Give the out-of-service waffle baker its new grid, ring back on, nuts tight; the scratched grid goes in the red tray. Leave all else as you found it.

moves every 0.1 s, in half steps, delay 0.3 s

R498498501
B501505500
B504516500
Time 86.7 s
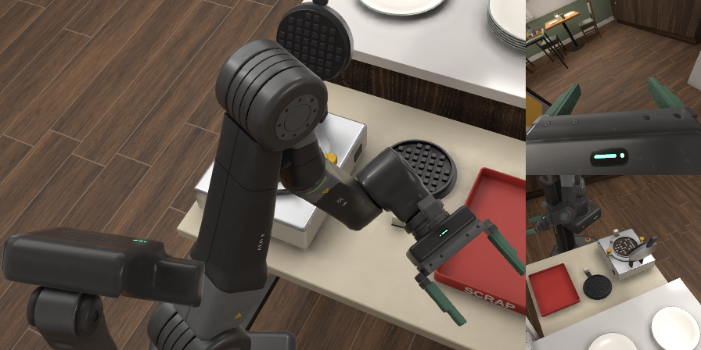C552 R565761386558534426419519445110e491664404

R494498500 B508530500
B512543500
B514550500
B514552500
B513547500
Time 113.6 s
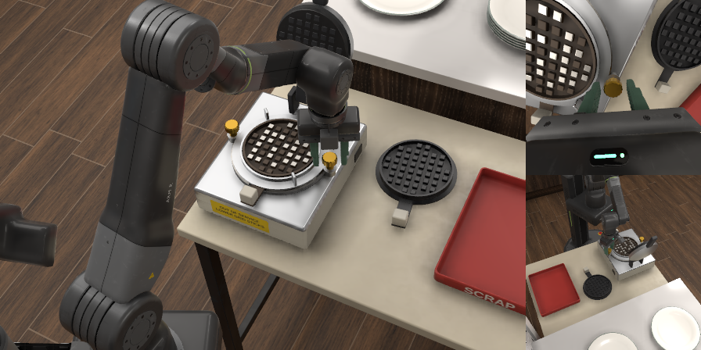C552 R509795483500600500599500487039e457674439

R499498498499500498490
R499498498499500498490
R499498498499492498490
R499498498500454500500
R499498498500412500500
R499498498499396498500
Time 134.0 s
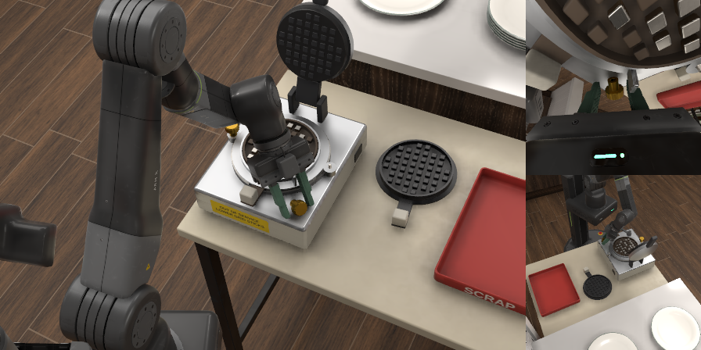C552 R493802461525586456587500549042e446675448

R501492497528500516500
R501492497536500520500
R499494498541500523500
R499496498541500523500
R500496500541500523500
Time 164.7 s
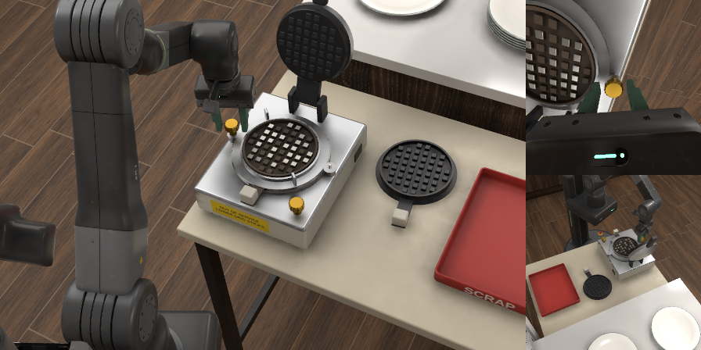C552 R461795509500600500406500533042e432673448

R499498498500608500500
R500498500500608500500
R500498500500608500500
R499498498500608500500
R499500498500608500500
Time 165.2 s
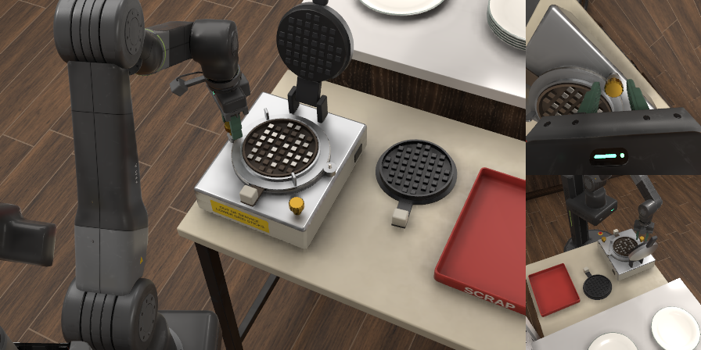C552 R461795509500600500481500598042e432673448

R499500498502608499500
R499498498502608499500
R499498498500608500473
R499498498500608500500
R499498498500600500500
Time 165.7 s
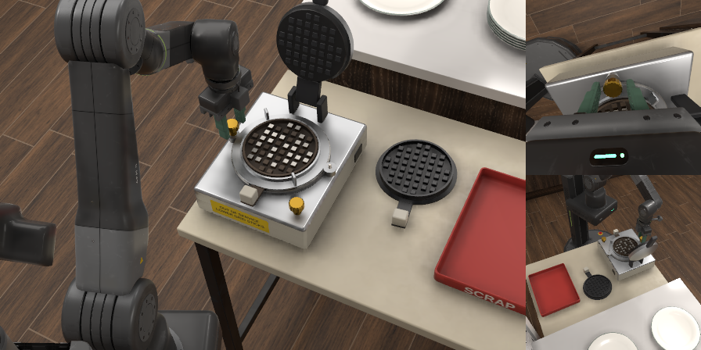C552 R461795509500600500575500566042e433673448

R499498498500562500500
R499500498500522500500
R500500500500504500490
R500500500500498500490
R500500500502474499490
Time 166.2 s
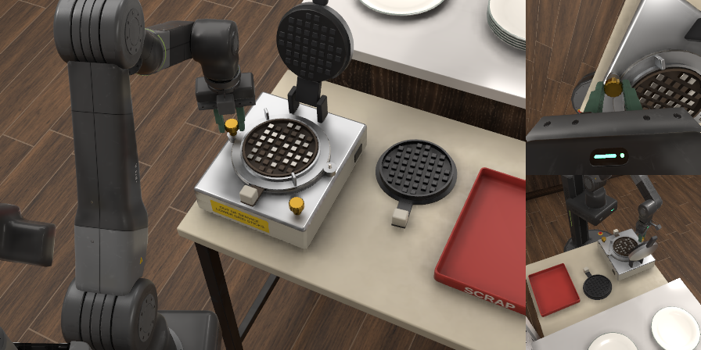C552 R461795509499600500600501503029e433673448

R502498499502430499500
R502498499500400500500
R500500500502392499500
R500500500502390499500
R500498500500390500500
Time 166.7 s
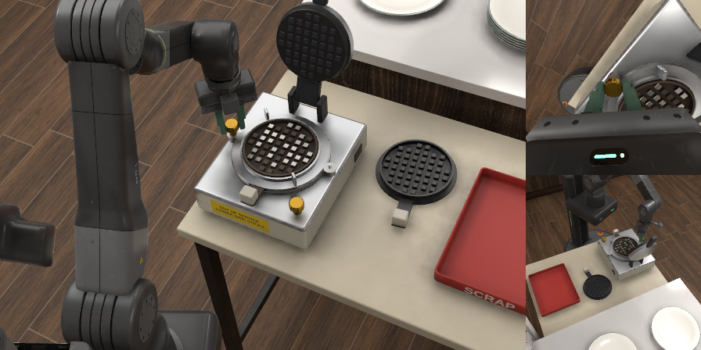C552 R461795509499600500593501536029e433673448

R499498498502392499500
R499498498502392499500
R499498498500392500500
R499500498500392500500
R499500498500392500500
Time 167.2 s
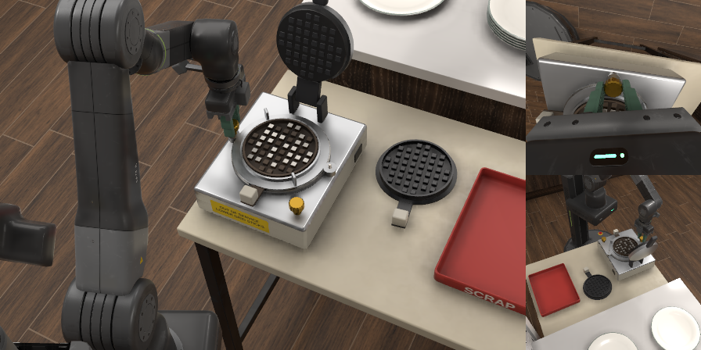C552 R461795509500600500505500600029e432673448

R499500498500392500500
R499500498501392502500
R499500498501392502500
R501500497500392500500
R501500497500392500500
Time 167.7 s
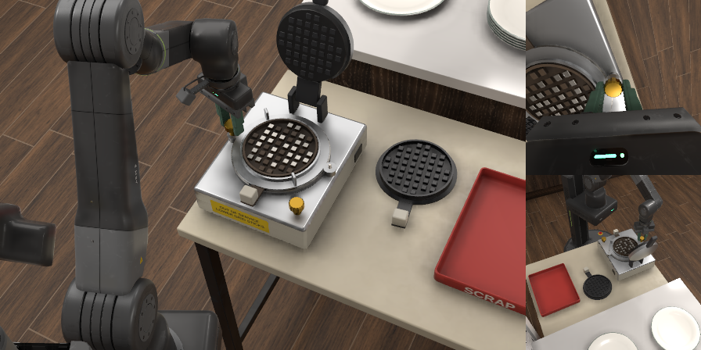C552 R461795510500600500416500555029e432673448

R501500497501392502500
R501498497501392502500
R501498497500392500500
R501500497500390500500
R501500497500392500500
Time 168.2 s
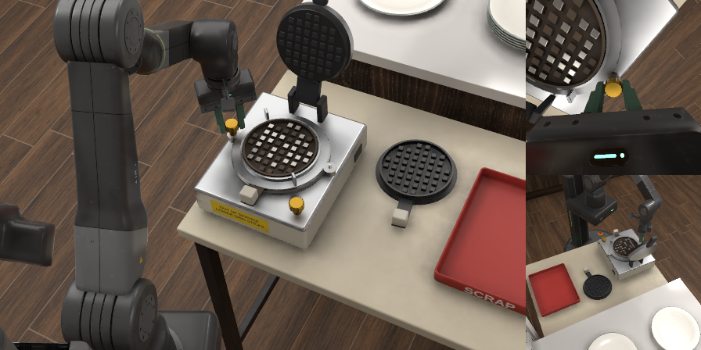C552 R461795510500600500410500456029e432673448

R501498497500392500500
R501498497500392500500
R501498497500392500500
R501498497500392500500
R501500497500392500500
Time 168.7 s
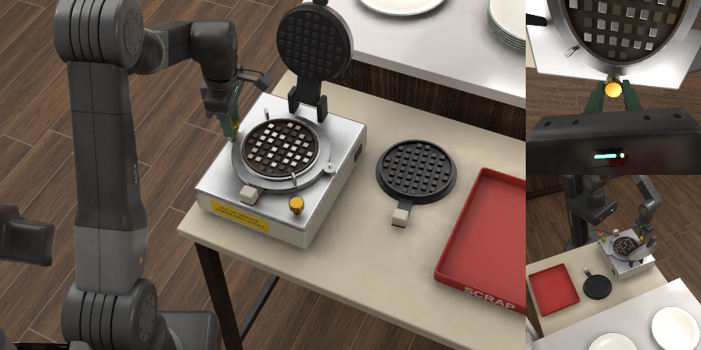C552 R461795509500600500493500400029e432673448

R502500499500392500513
R502498499500392500500
R502500499500416500500
R502500499500460500500
hold
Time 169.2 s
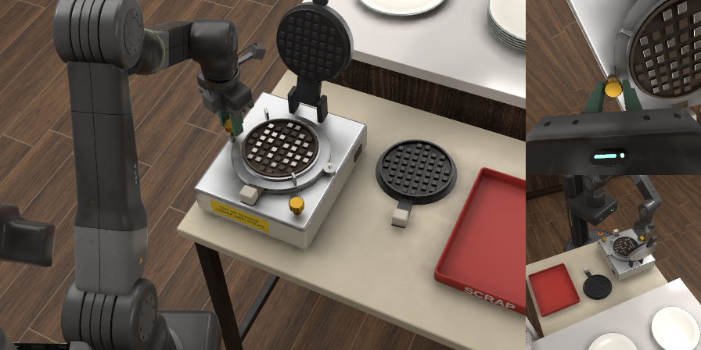C552 R461795509500600500583500443029e432673448

hold
hold
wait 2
R499498498500546500500
R499498498500592500500
R499498498500608500500
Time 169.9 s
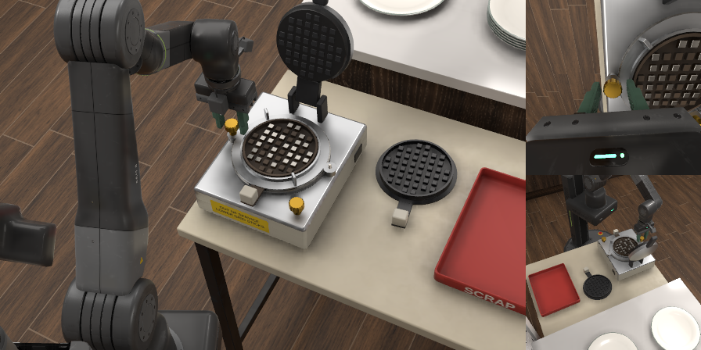C552 R461795509500600500591500459042e433673448

R499498498500608500500
R499498498500608500500
R499498498500608500500
R499498498500608500500
R499500498500608500500
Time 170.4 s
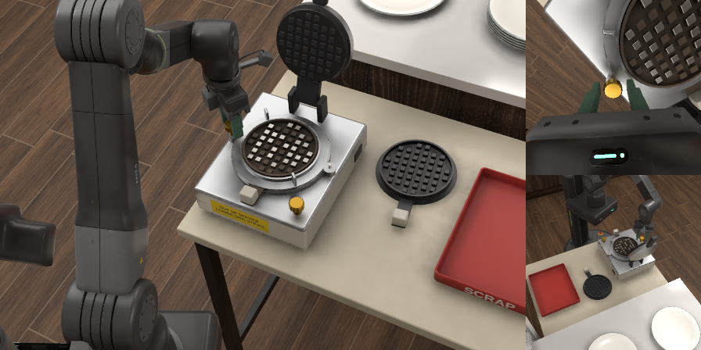C552 R461795509500600500528500404042e433673448

R499500498500608500500
R499498498500608500500
R499498498500608500500
R499498498500608500500
R499500498498608501500
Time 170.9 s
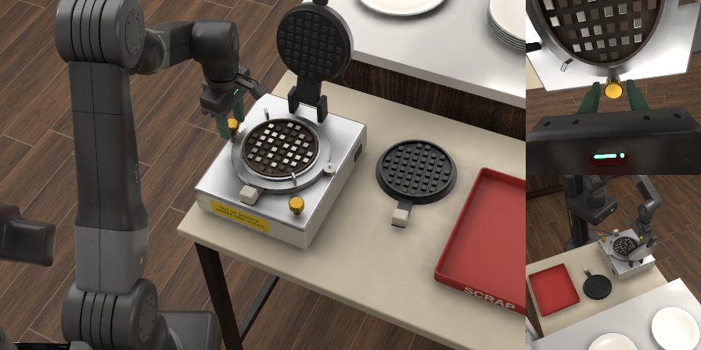C552 R461795509500600500431500428042e433673448

R497498499500608500500
R499498498500608500500
R499498498500608500500
R500500500500608500500
R497500499500608500500
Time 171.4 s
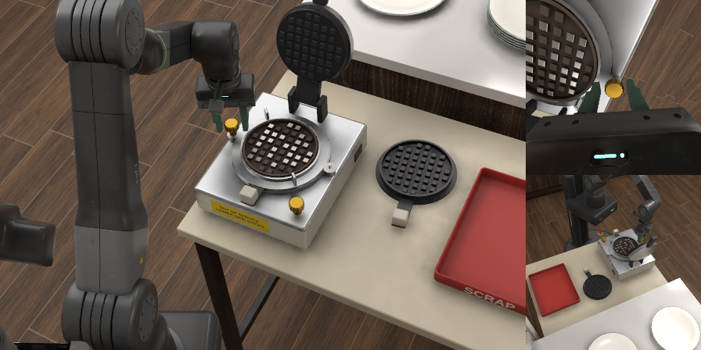C552 R461795509500600500401500513042e432673448

R499498498500608500500
R499498498500608500500
R499498498500608500500
R499498498500608500500
R499498498500608500500
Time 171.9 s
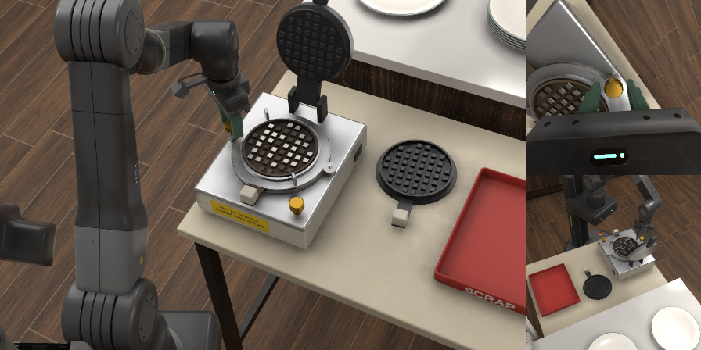C552 R461795509500600500471500596042e432673448

R499500498500608500500
R499500498500608500500
R499498498500608500473
R499498498500608500500
R499498498499600498500
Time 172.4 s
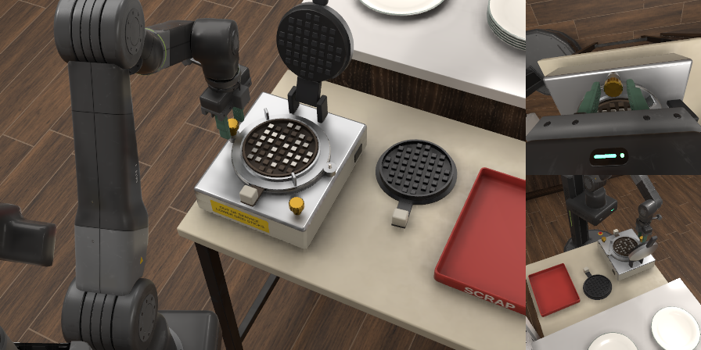C552 R461795509499600500568501573042e433673448

R499498498499562498500
hold
R502500499502502499500
R500500500502500499490
R500500500500500500490
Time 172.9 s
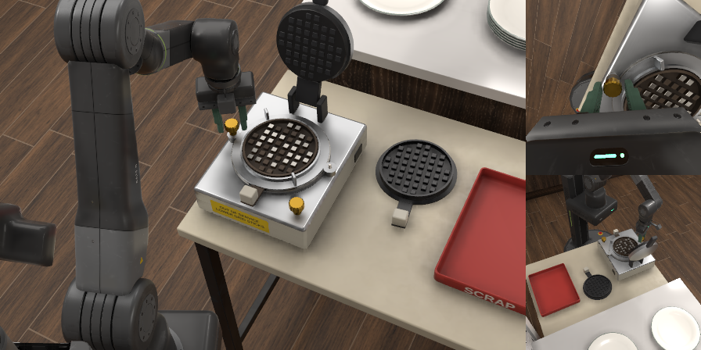C552 R461795509500600499600500504029e432673448

R500500500500492500490
R502500499502454499500
R502500499502412499500
R500500500502394499500
R500500500500390500500
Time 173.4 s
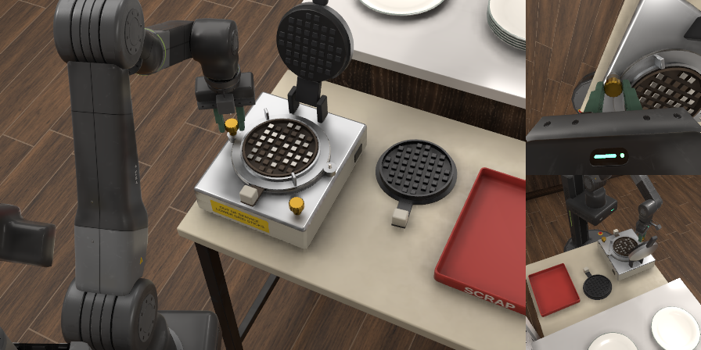C552 R461795509500600500600500505029e432673448

R500500500500390500500
R500500500502392499500
R499500498503392501500
R499500498501390502500
R499500498500392500500
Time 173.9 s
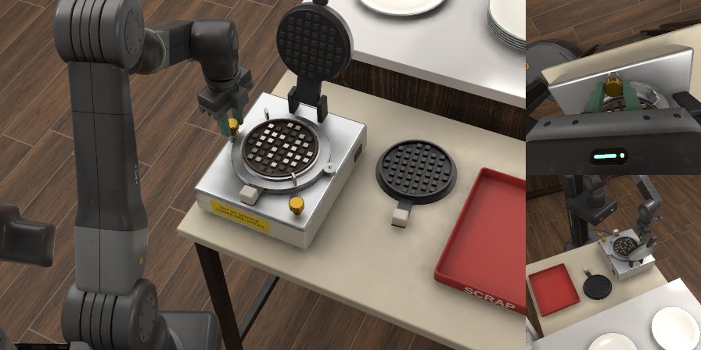C552 R461795509500600500545500589029e432673448

R499500498500392500500
R499500498500392500500
R499500498500392500500
R499500498500392500500
R499500498500392500500
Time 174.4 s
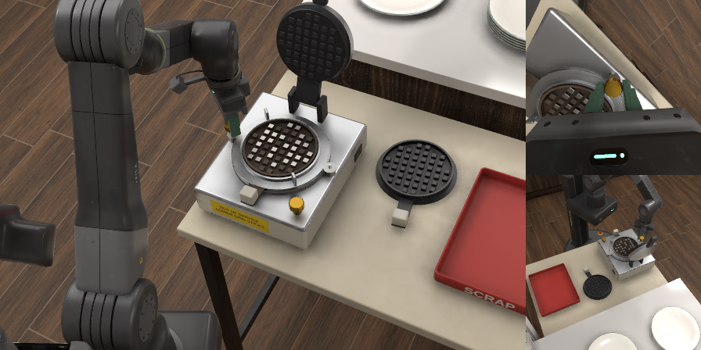C552 R461795510500600500455500589029e432673448

R501498496501392502500
R501496496501392502500
R501496497500392500500
R501494497499398498500
R501496497501438497500
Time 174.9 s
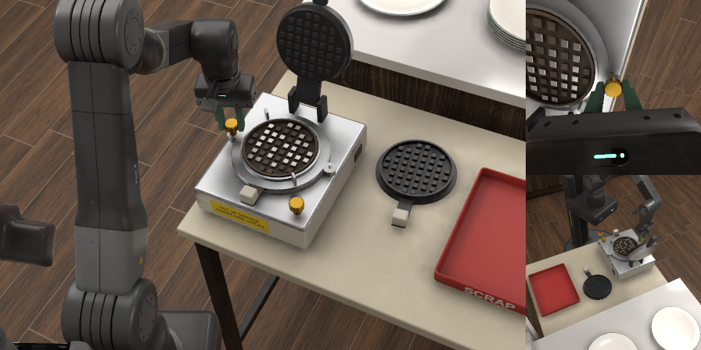C552 R461795510499600500400499496029e433673448

R501496497502480499500
R501496497500496500500
hold
hold
R494488487499516498500
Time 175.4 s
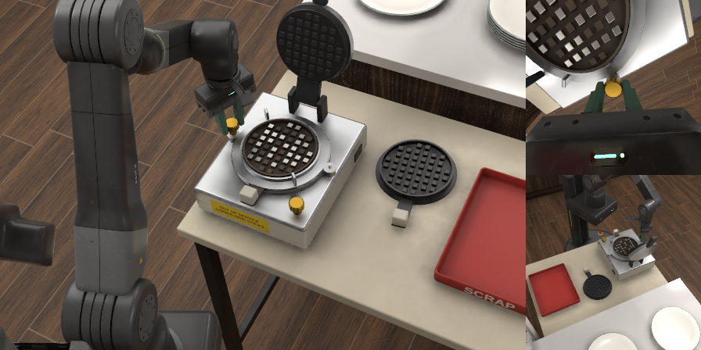C552 R461794510499600500419500441029e432673448

R484478471499532498500
R470482445500550500500
R461496424500566500500
R464510415500574500500
R473520416498574501500
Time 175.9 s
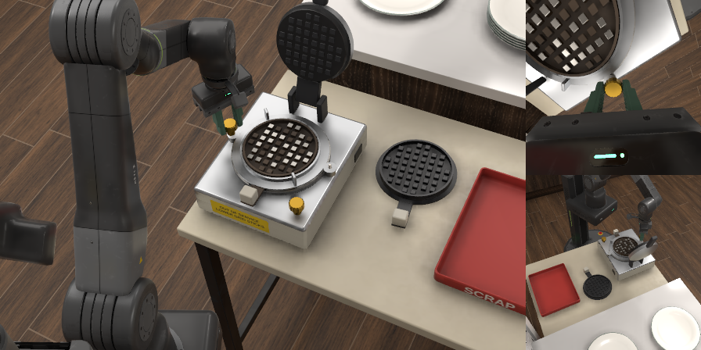C552 R460792507500600500413500450029e431670445

R485526433499560503500
R496526455500542500500
R500524475500524500500
R499520490500510500500
R499512498500504500500
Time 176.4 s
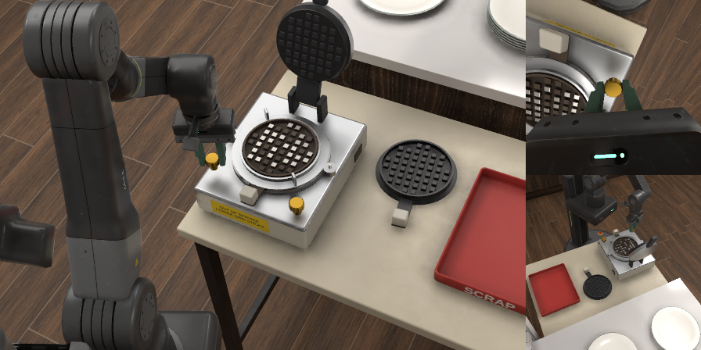C552 R452796485500600500401500515029e428665434

hold
hold
R499500498500500500517
hold
hold
hold
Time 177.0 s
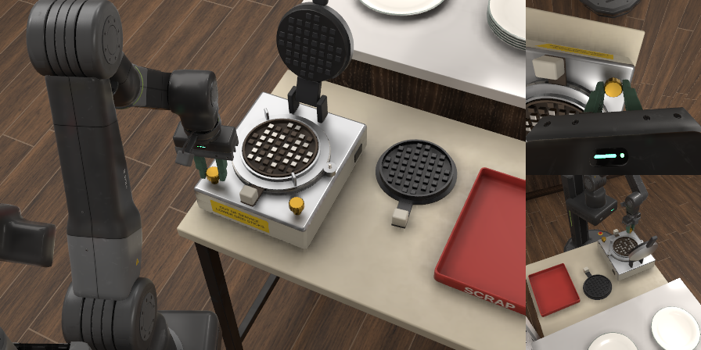C552 R452800483500600500403500524029e428665436

hold
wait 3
R500490500500518500500
R500480500500540500500
R499468498502562499500
R503460495503580501480
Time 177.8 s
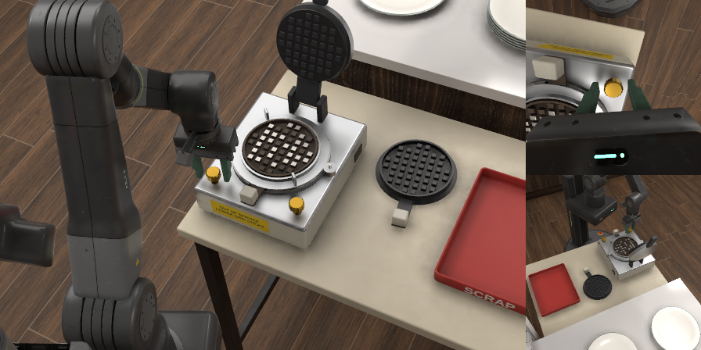C552 R452800483500600500403500524046e428666436

R512464492508584504500
R525472488513582508500
R538480481519578513500
R545486477524572515500
R549492476526566521500
